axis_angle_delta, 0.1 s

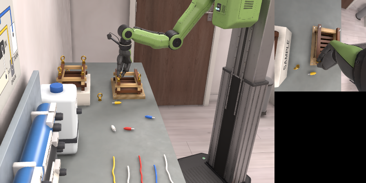R 588 -176 125, 45 38 -81, -59 -55 -59, 6, tips 11 35 125, 21 51 125, 4 60 127, -10 40 66. Base. Camera 1180 1281 784, -39 -81 -43, -91 42 5

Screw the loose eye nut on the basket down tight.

position: 0.0 0.3 -0.3; rotation: 0.83 -0.55 0.04 0.3; gripper: 0.8; thumb: 0.0 -0.2 0.0; index: 0.0 0.2 0.0; middle: 0.0 0.2 0.0; ring: 0.0 0.0 0.0
base: 0.0 0.0 0.0
